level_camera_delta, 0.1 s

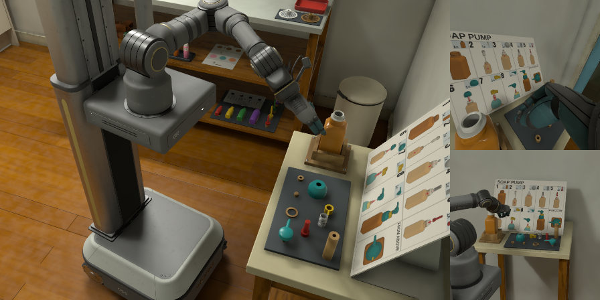R 260 665 809, 62 78 11, 18 0 -98, 1, tips 13 30 105, 14 51 105, 6 37 58. Base. Camera 812, 2 68 74, 100 -3 0

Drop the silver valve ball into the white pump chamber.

R534457536500480500499t500505499i501496499m500500500 B500500500
